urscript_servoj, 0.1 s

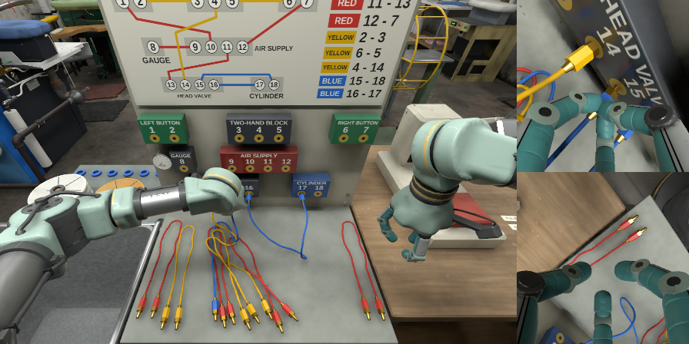R joints 82 57 -75 127 135 -133 7, 403 -292 1099, 5 -13 -99, -34 93 -14, 27, tips 0 -21 146, 19 11 147, -18 11 146. L joints 69 24 -85 100 61 -95 -74, 618 78 993, 63 0 -77, 77 -1 63, 1, tips 0 3 142, 11 -4 146, -11 -4 145. Torso joints 487. Base. Head 0 40. Camera 111 -1 1532, 76 0 -65, 0 -100 0
servoj([1.4275, 0.9928, -1.3015, 2.2135, 2.3595, -2.3260, 0.1301]) # right
rq_move(207) # right
set_thumb([0.000, -0.021, 0.146]) # right
set_index([0.019, 0.011, 0.147]) # right
set_middle([-0.018, 0.011, 0.146]) # right
servoj([1.1995, 0.4255, -1.4770, 1.7394, 1.0598, -1.6647, -1.2843]) # left
rq_move(252) # left
set_thumb([0.000, 0.003, 0.142]) # left
set_index([0.011, -0.004, 0.146]) # left
set_middle([-0.011, -0.004, 0.145]) # left
set_torso([0.487])
set_base([0.000, 0.000, 0.0000])
set_head([0.0019, 0.7030])

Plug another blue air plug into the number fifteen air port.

servoj([1.4260, 0.9907, -1.3010, 2.2083, 2.3585, -2.3265, 0.1270]) # right
set_middle([-0.018, 0.010, 0.146]) # right
servoj([1.2030, 0.4199, -1.4736, 1.7011, 1.0497, -1.6319, -1.3180]) # left
rq_move(255) # left
set_thumb([0.000, -0.003, 0.138]) # left
set_index([-0.007, 0.004, 0.134]) # left
set_middle([0.007, 0.004, 0.134]) # left
